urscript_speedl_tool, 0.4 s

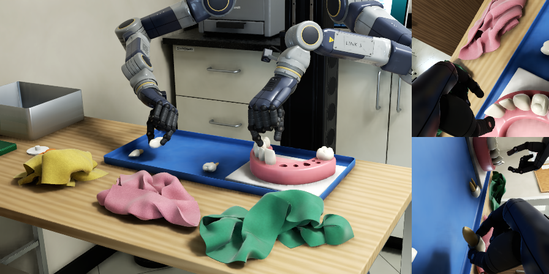R -144 504 1427, -22 75 -62, 86 -15 -49, 9, tips 15 30 124, 16 65 125, 6 43 70, -10 40 62, -21 39 56. L 122 447 1250, 8 99 -8, 83 -2 56, 20, tips 16 -22 124, 15 -71 125, 7 -44 67, -10 -41 60, -22 -40 55. Base. Camera 560, -1 33 94, 100 4 0

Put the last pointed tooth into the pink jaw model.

speedl(in_tool([-0.003, 0.092, -0.077, -0.48, 0.00, -0.15]), a=5) # right
rq_move(255) # right
set_thumb([0.000, 0.000, 0.000]) # right
set_index([0.000, 0.000, 0.000]) # right
set_middle([0.000, 0.000, -0.007]) # right
set_ring([0.000, 0.002, -0.006]) # right
set_little([-0.001, 0.000, -0.004]) # right
speedl(in_tool([0.033, 0.016, -0.065, 0.26, 0.47, 0.47]), a=5) # left
rq_move(197) # left
set_thumb([0.000, 0.000, 0.000]) # left
set_index([0.000, 0.000, 0.000]) # left
set_middle([-0.002, 0.000, 0.005]) # left
set_ring([0.000, 0.001, 0.011]) # left
set_little([0.002, 0.000, 0.005]) # left
set_base([0.000, 0.000, 0.000])
